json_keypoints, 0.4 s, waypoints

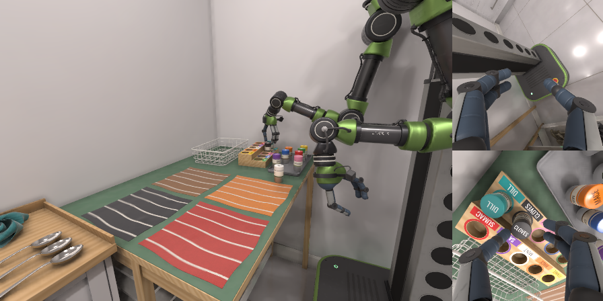R 540 -250 881, 0 0 -100, -79 62 0, 54, tips 0 -37 146, 12 33 147, -12 33 147. L 148 239 808, -60 -22 -77, 51 64 -58, 53, tips 0 35 146, 12 -34 146, -12 -34 146. Base. Camera 217 912 1127, 45 -86 -25, -89 -45 -4
{"right": {"points": [539.3, -250.2, 1001.3, 568.7, -272.6, 881.3, 510.7, -227.3, 881.2], "thumb": [0.0, -37.2, 146.1], "index": [11.5, 33.4, 146.8], "middle": [-11.5, 33.4, 146.9]}, "left": {"points": [220.0, 264.8, 900.2, 166.8, 261.7, 786.7, 129.7, 215.5, 828.5], "thumb": [0.0, 35.2, 145.5], "index": [11.5, -34.5, 146.4], "middle": [-11.5, -34.5, 146.4]}, "base": [0.0, 0.0, 0.000]}

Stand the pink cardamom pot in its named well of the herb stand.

{"right": {"points": [427.1, -135.9, 1008.5, 455.6, -157.9, 888.5, 398.9, -113.6, 888.5], "thumb": [0.0, -35.3, 146.1], "index": [11.5, 33.6, 146.8], "middle": [-11.5, 33.6, 146.8]}, "left": {"points": [219.6, 265.0, 900.2, 166.6, 262.0, 786.6, 129.3, 215.7, 828.5], "thumb": [0.0, 34.8, 145.7], "index": [11.5, -34.8, 146.5], "middle": [-11.5, -34.8, 146.5]}}
